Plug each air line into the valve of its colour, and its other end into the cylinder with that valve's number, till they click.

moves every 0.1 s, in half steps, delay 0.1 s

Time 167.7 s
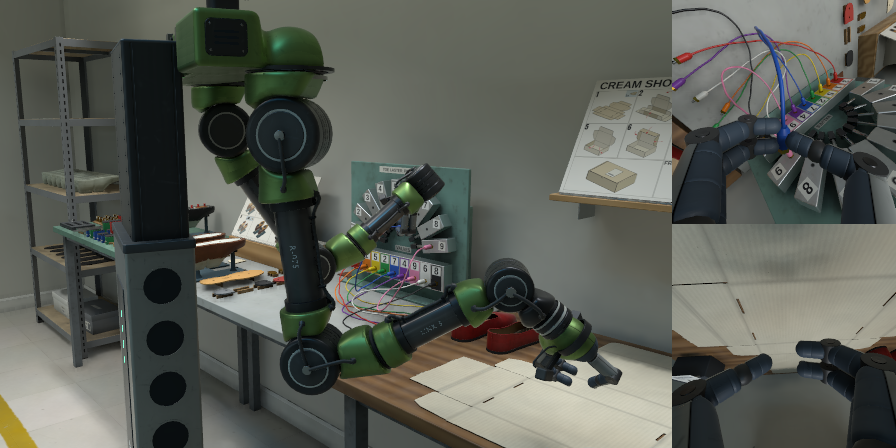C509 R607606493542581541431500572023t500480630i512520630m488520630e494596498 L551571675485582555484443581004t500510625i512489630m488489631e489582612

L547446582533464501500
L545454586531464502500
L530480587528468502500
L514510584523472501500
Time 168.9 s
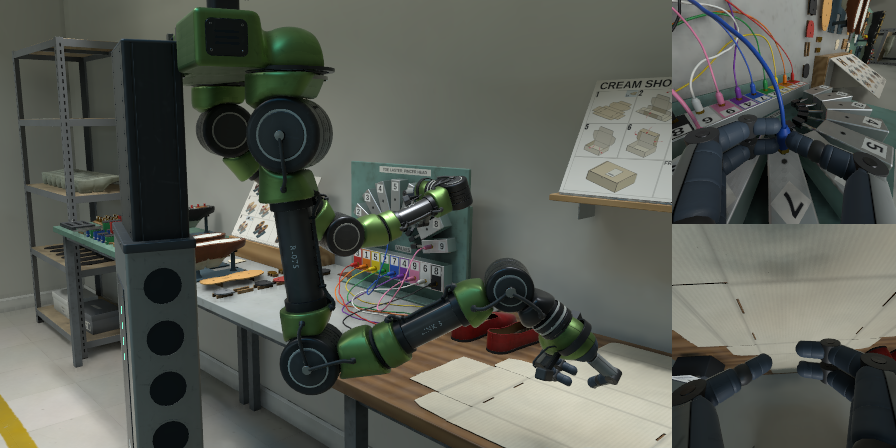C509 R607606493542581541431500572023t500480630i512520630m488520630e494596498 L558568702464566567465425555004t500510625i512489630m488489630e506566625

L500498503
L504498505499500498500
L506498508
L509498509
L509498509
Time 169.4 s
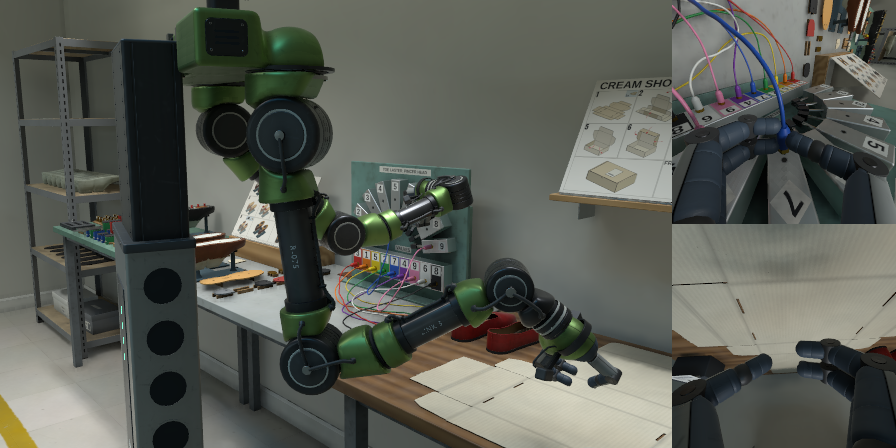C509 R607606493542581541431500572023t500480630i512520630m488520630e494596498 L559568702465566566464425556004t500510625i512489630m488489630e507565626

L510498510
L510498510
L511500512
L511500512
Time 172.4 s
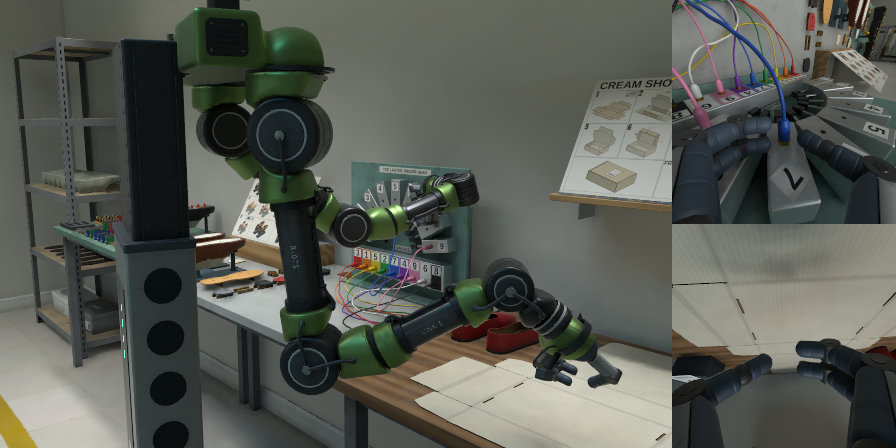C509 R607606493542581540431500572023t500480630i512520630m488520630e494596498 L564566703465566567464425556024t500521630i512480631m488480631e510561627

L490466411482518496500
L474484395476526495500
L460508393471532494500
L450528400471534494500
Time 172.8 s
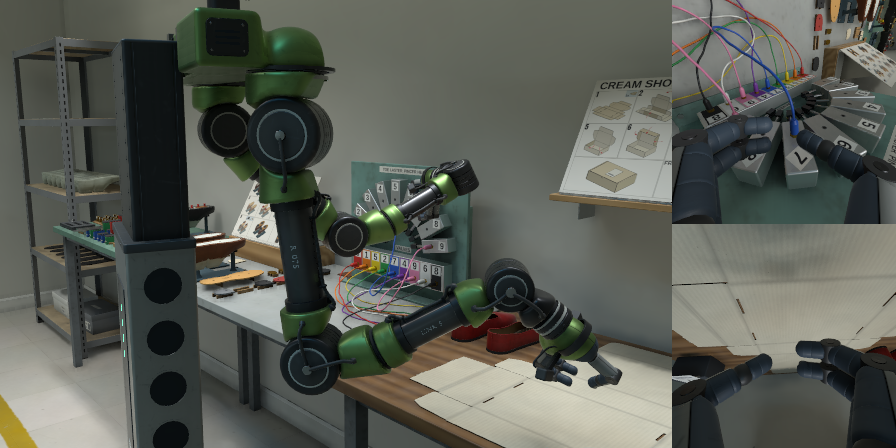C509 R607606493542581541431500572023t500480630i512520630m488520630e494596498 L563562689474573563469432566023t500521630i512480630m488481631e508565621

L446546411468536493500
L446556418468536493500
L447560427467536495500
L448564431467534495500
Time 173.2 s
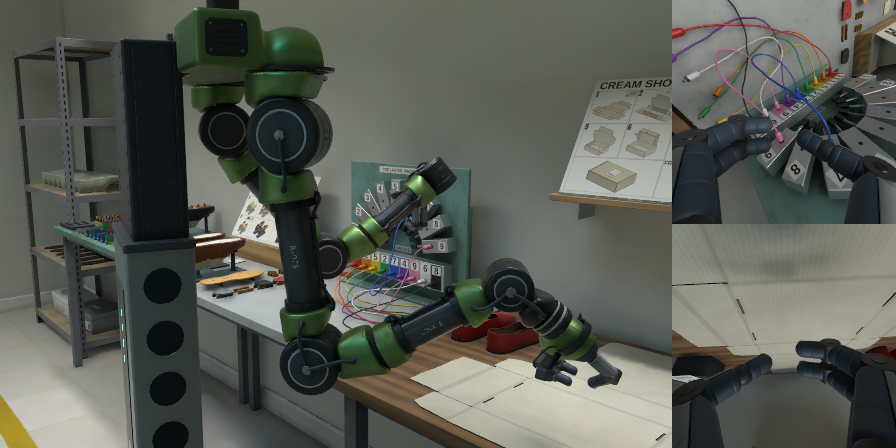C509 R607606493542581541431500572023t500480630i512520630m488520630e494596498 L555569675488584553481445582023t500521630i512481630m488481631e496577614

L449566433467534495500
L450568435465534493500
L452570436467536492500
L454574437467536492500
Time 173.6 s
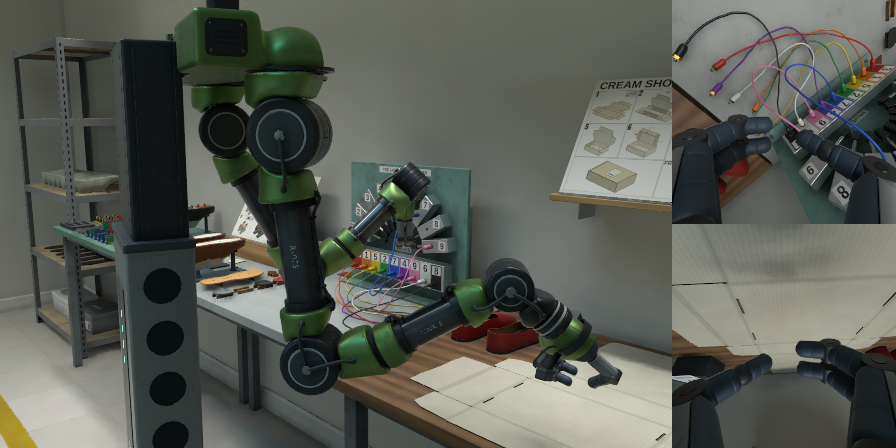C509 R607606493542581541431500572023t500480630i512520630m488520630e494596498 L548580664500592538497462592023t500521630i512481630m488481631e483586610

L456576436468536493500
L459580436467536495500
L459582436467536495500
L462584436465536493500
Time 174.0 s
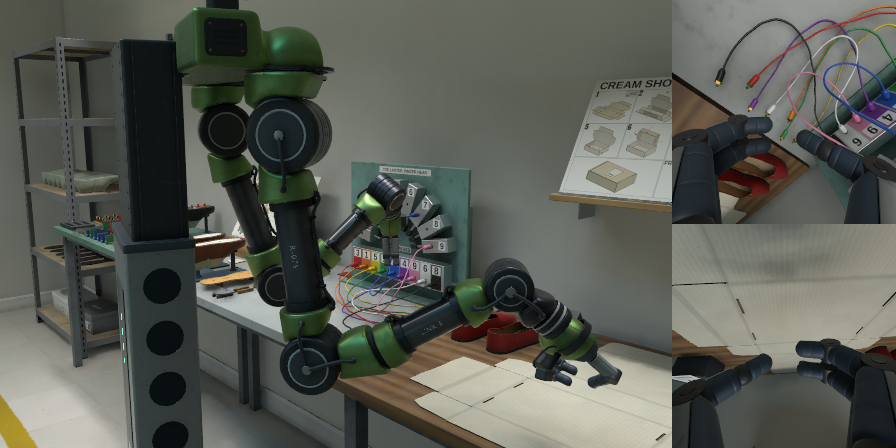C509 R607606493542581541431500572023t500480630i512520630m488520630e494596498 L542593653510597520515478597023t500521630i512481630m488481631e468592607

L464584437465534493500
L468586439467534492500
L470586441467536492500
L471586442467536492500
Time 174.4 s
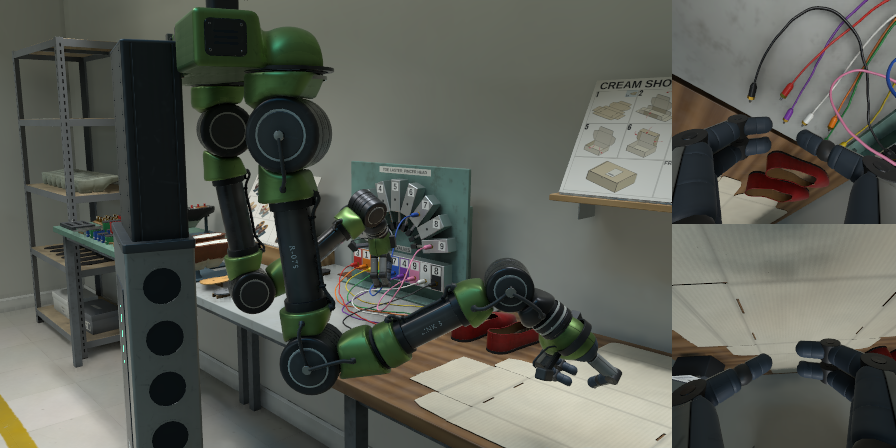C509 R607606493542581541431500572023t500480630i512520630m488520630e494596498 L536608641515599497535497594023t500521630i512481630m488481631e450596603

L474582447467534492500
L476578453468532493500
L481568467474526494500
L484558482479522495500
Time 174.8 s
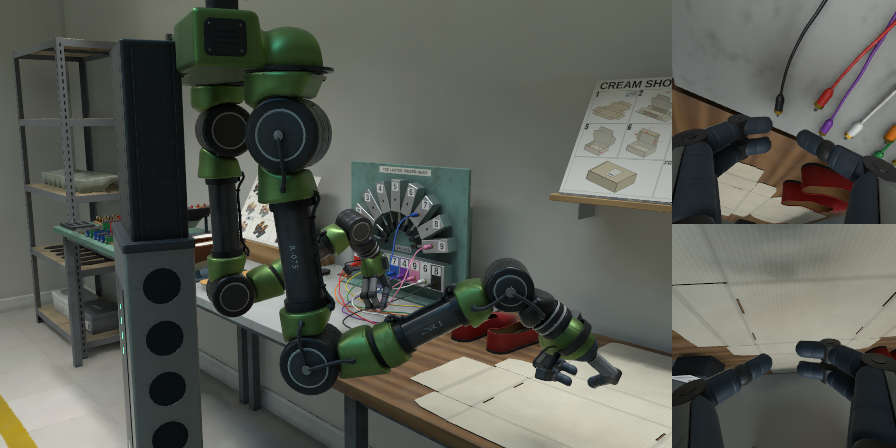C509 R607606493542581541431500572023t500480630i512520630m488520630e494596498 L532621633516596477552511585023t500521630i512481630m488481631e440596600

L490540493
L493526500
L496512501
hold
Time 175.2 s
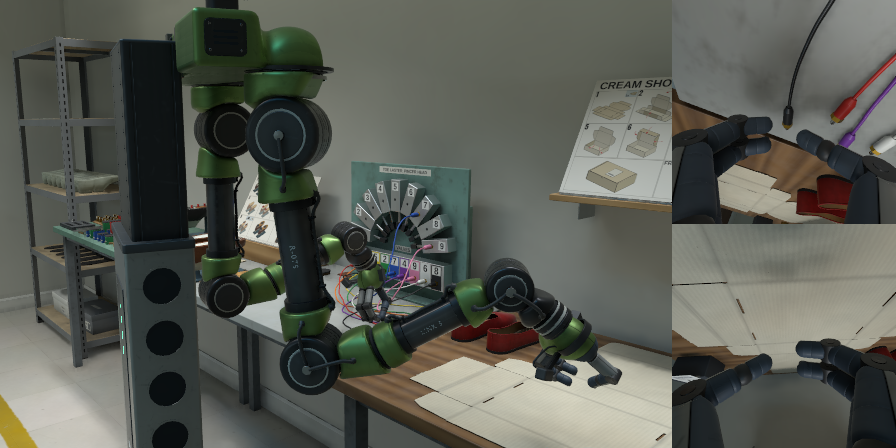C509 R607606493542581541431500572023t500480630i512520630m488520630e494596498 L531626632516594472557515581023t500521630i512481630m488481631e438596599

hold
hold
L504512495500498500500
L509524491
L507534490500496500500
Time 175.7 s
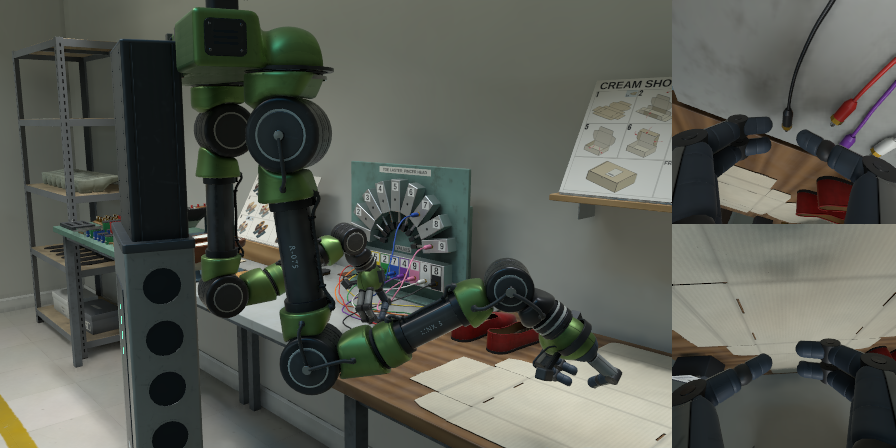C509 R607606493542581541431500572023t500480630i512520630m488520630e494596498 L531627632516594472557515581023t500521630i512481630m488481631e437596599

L505534494500494500500
L501530494
L499522496
L493514490
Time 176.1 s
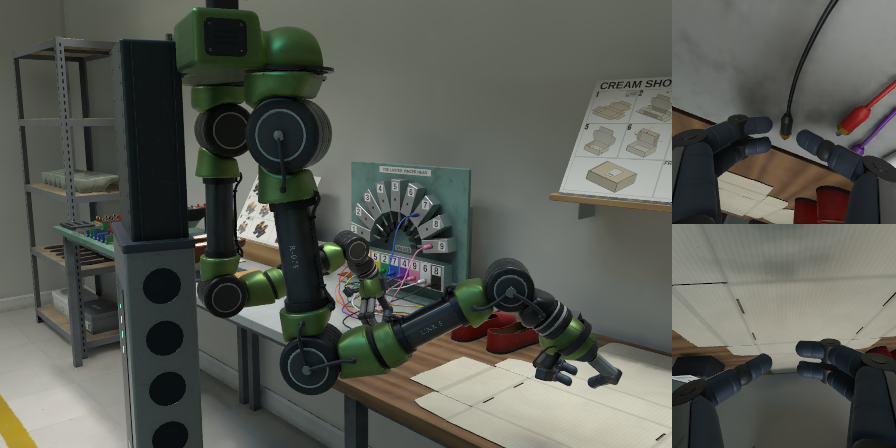C509 R607606493542581541431500572023t500480630i512520630m488520630e494596498 L533632631517594472554515583023t500521630i512481630m488481631e436596599

L487506485
L485500479
L482498476
L481502474
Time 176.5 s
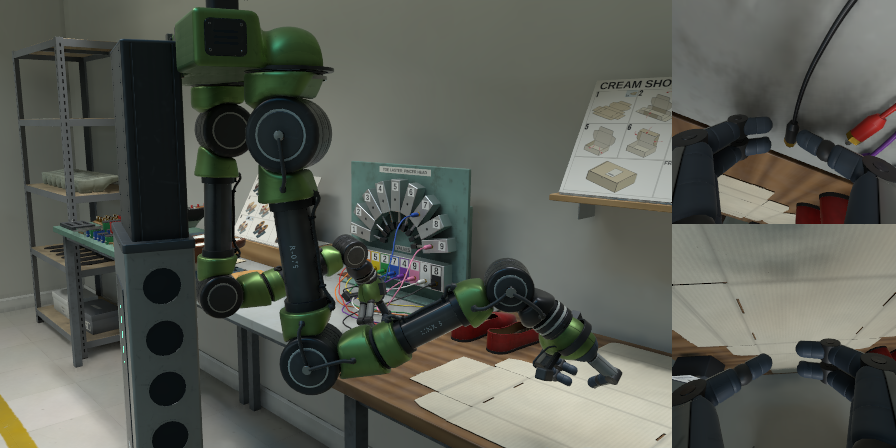C509 R607606493542581541431500572023t500480630i512520630m488520630e494596498 L532634629517594472554515583023t500521630i512481630m488481631e434596598

L481506474
L481508474
L481510474t500499500
L481512484
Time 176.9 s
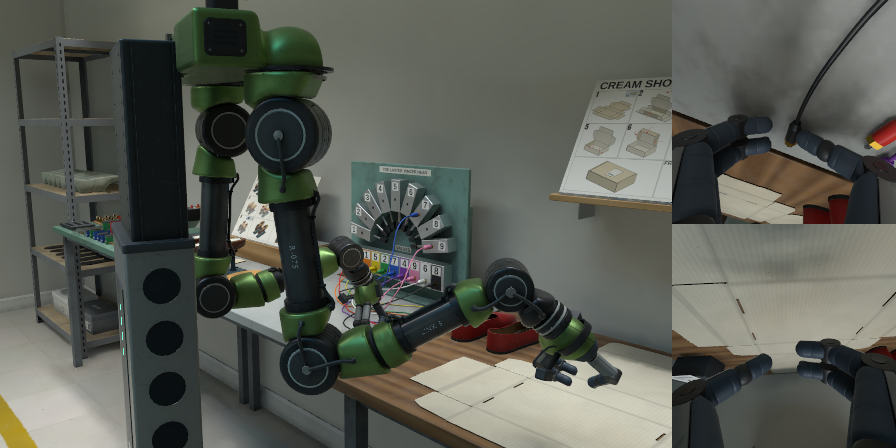C509 R607606493542581541431500572023t500480630i512520630m488520630e494596498 L529635625517594472554515583023t500521629i512481630m488481631e430595597

L485514496
L488514501
hold
Lt500501501
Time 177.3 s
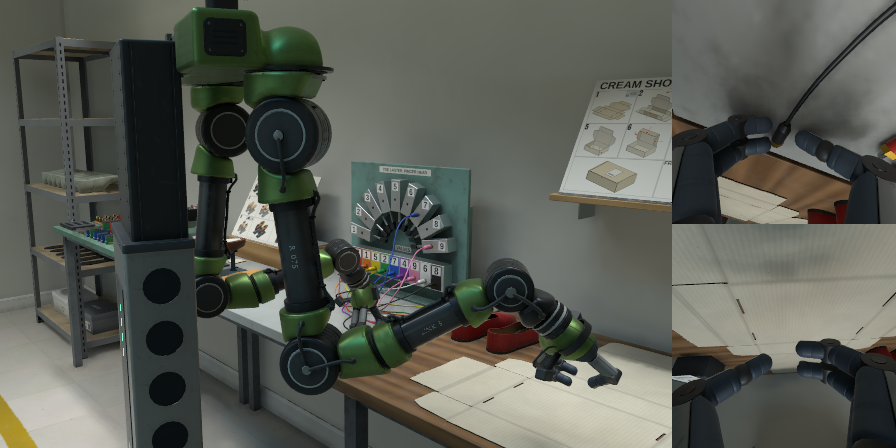C509 R607606493542581541431500572023t500480630i512520630m488520630e494596498 L527636623517594472554514583021t500519628i512481630m488481631e428595596

Lt500502502
hold
Lt500503502
L496502501
L494492502t500503503
L496488501498504501500t500504503
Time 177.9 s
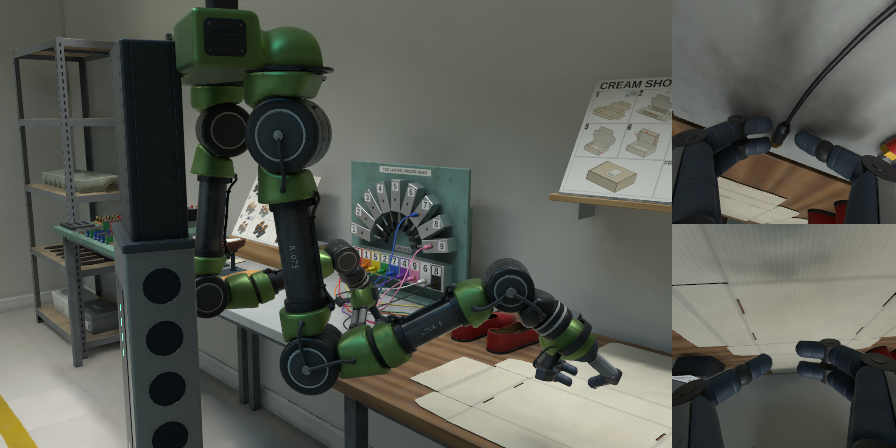C509 R607606493542581541431500572023t500480630i512520630m488520630e494596498 L527636623517595472554514583021t500519628i512481630m488481631e428595596

L496488498500514500500
L498492497500526500500t500502501
L495496494500532500500t500499499
L495500494499534498500
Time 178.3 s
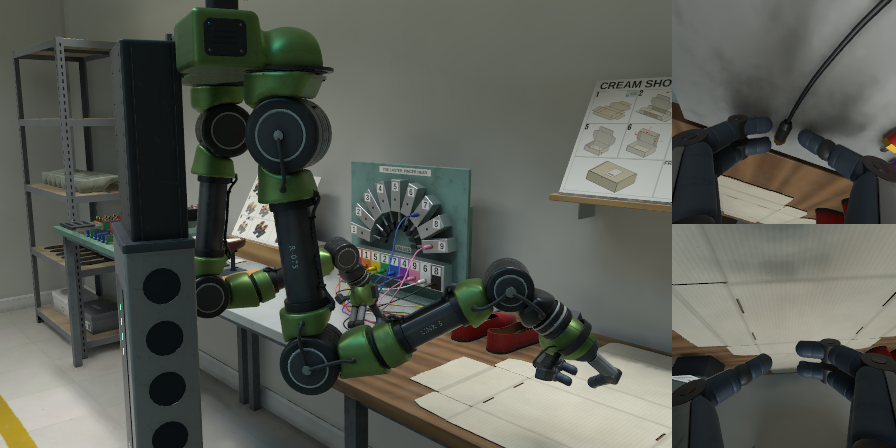C509 R607606493542581541431500572023t500480630i512520630m488520630e494596498 L526634623514595471561515578025t500522631i512481630m488481631e428595596

L495500494499534498500
L496502495500528500500t500499499
L498506497500518500500
L499510498
